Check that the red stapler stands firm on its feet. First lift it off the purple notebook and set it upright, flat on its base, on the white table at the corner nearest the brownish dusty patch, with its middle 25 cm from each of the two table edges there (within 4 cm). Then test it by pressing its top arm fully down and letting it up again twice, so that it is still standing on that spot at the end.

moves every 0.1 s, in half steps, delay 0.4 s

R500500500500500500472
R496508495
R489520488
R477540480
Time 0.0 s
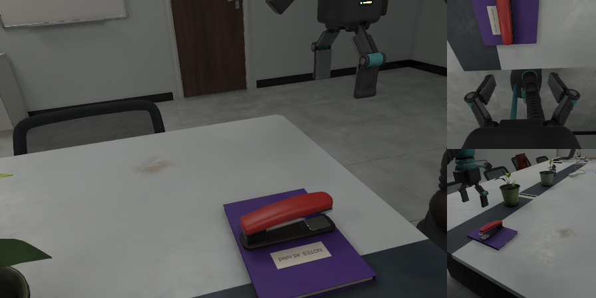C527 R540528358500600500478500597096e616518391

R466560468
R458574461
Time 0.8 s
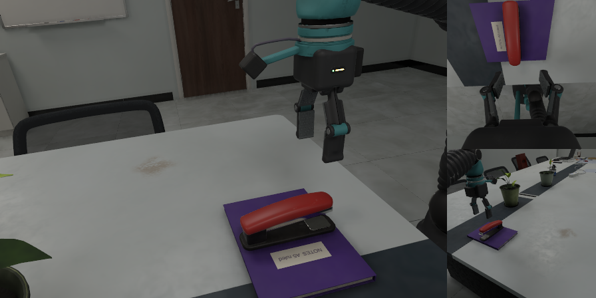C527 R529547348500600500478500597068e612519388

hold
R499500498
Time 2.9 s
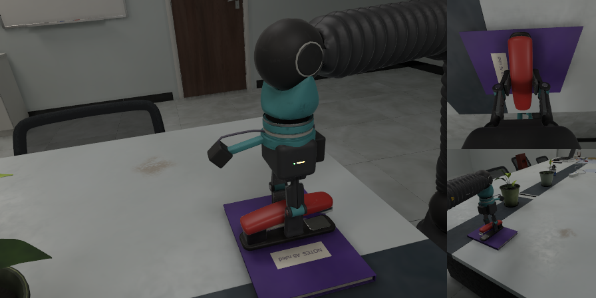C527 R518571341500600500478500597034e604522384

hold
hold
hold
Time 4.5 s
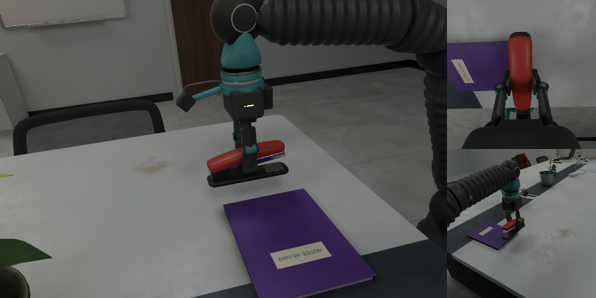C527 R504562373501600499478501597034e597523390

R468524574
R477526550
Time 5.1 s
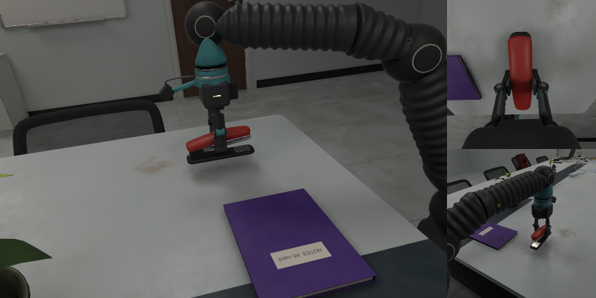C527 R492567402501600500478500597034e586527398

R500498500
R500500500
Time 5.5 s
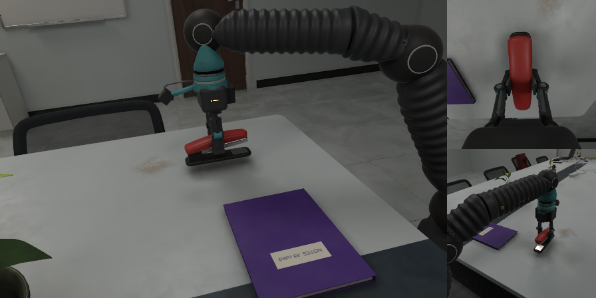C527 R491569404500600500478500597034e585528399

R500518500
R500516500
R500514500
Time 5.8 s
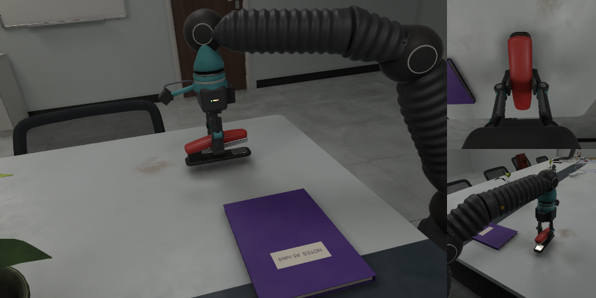C527 R491569404500600500478500597034e585528399

R500510500500500500522
hold
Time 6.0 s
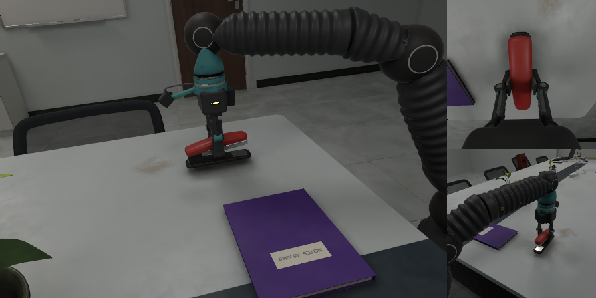C527 R491571404500600500478500597034e586528399

hold
hold
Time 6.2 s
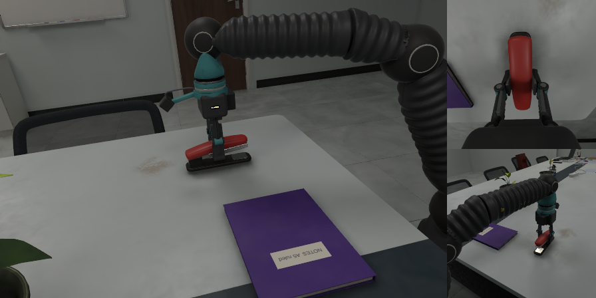C527 R491573404500600500478500597034e586528399

hold
hold
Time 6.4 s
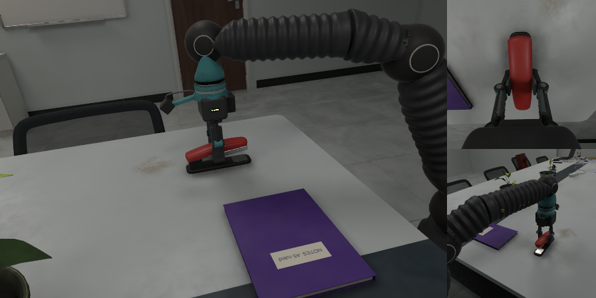C527 R491574404500600500478500597034e586527399

hold
hold
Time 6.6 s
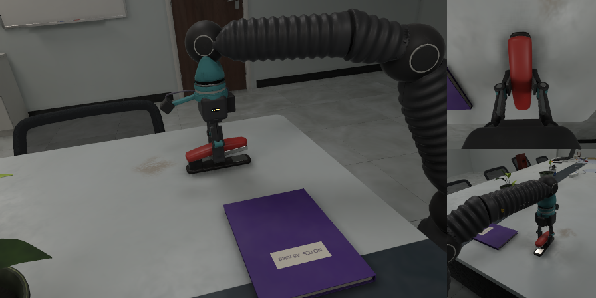C527 R491574404500600500478500597034e586527399

hold
hold
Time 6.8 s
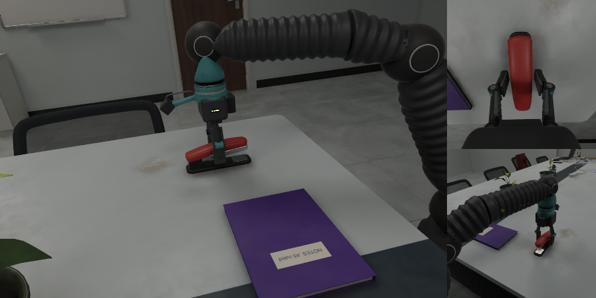C527 R491574404500600500478500597056e586528399

R500488500
R501472502
R504448502
R511434502500500500460
R532448506500500500460
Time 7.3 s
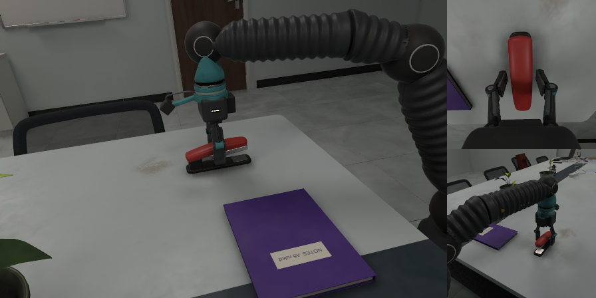C527 R491574404500600500478500597056e586528399

R551472511500500500460
R548488511
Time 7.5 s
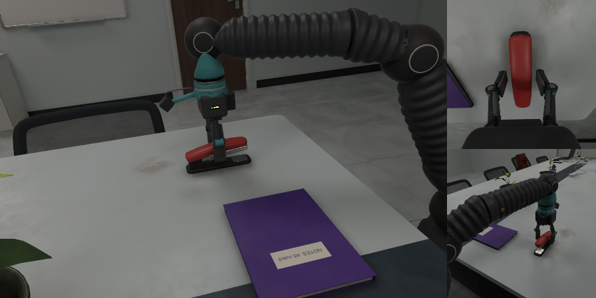C527 R491571404500600500478500597056e586528399

R533498507
R515502504500500500460
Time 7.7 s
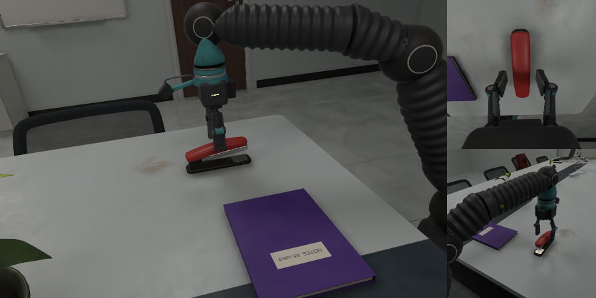C527 R492564404500600500478500597056e586528399

R506500501500500500465
hold
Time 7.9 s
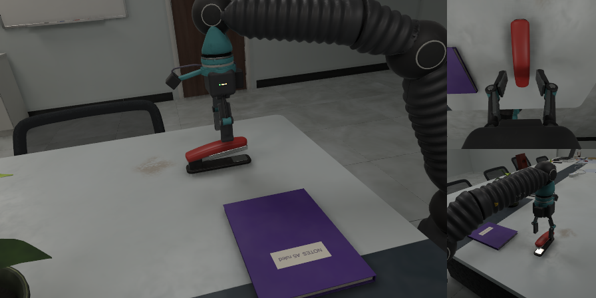C527 R497561405500600500478500597056e591525400

hold
hold
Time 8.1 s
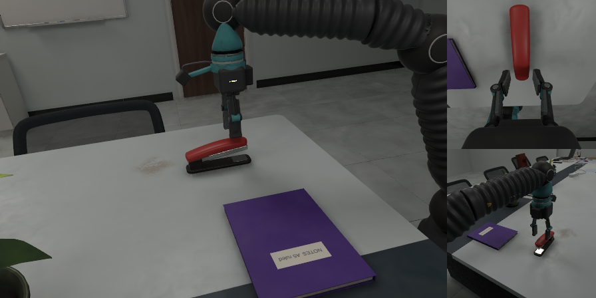C527 R501561406500600500478500597035e595524400

hold
R497510500
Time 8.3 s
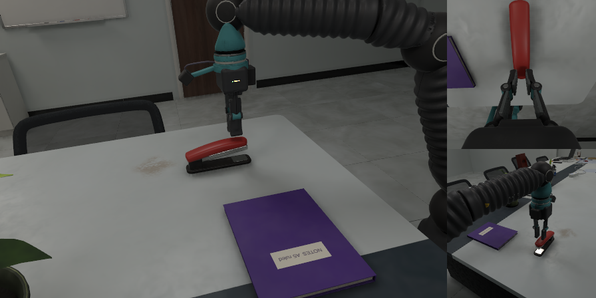C527 R501561406500600500478500597016e596523400

R496522501
R498530501
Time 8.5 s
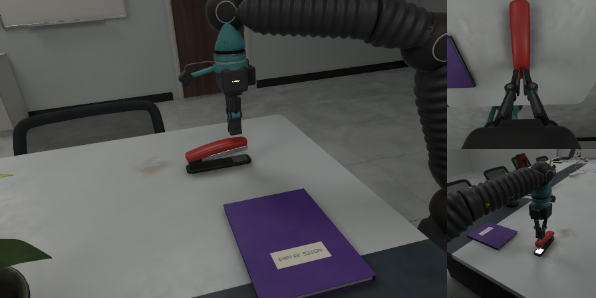C527 R501561406500600500478500597000e596523400

R504530502
R504530502
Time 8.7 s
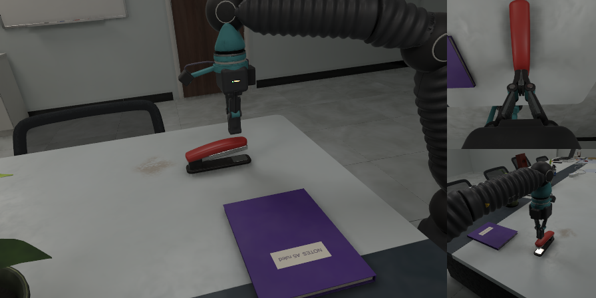C527 R501561406500600500478500597000e596523400

R503528500
R500520500
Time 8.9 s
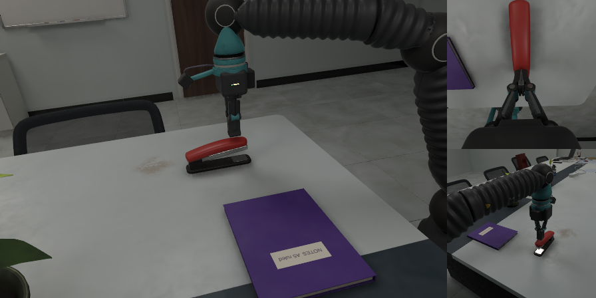C527 R501563406500600500478500597000e596524400

hold
R499510498
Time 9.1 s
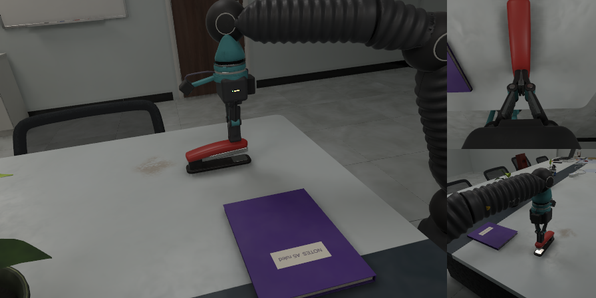C527 R501566406500600500478500597000e596523400

R497500500
R496480498
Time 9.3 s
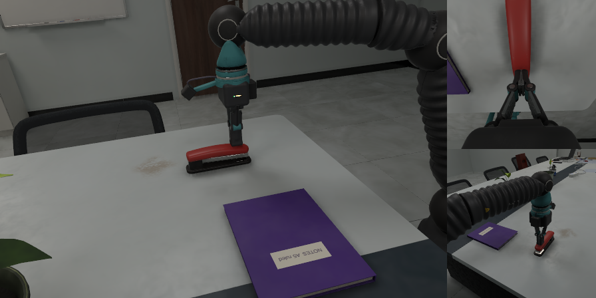C527 R502568406499600500478500597000e598523400

R494462499
R497462500
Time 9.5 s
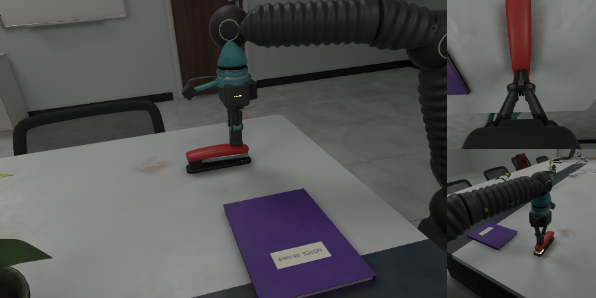C527 R502568406499600500478500597000e598523400

R497472500
R500494500
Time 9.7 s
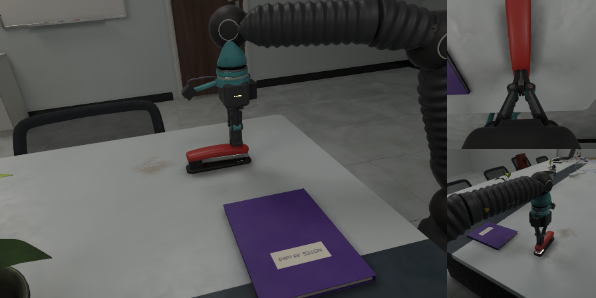C527 R502568406500600500478500597000e597523400

R500516500
R503530500
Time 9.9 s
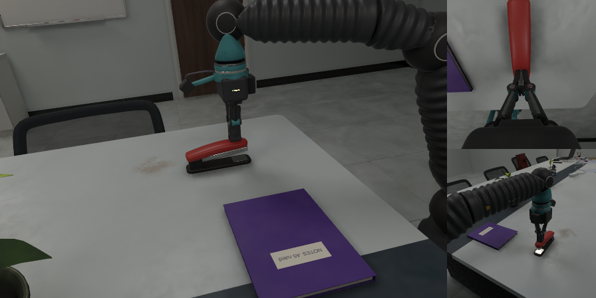C527 R501564406500600500478500597000e596523400

R503536500
R503532500
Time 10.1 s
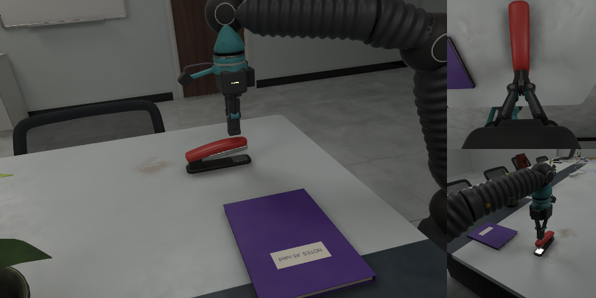C527 R501561406500600500478500597000e595524400

R503528500
R500520500
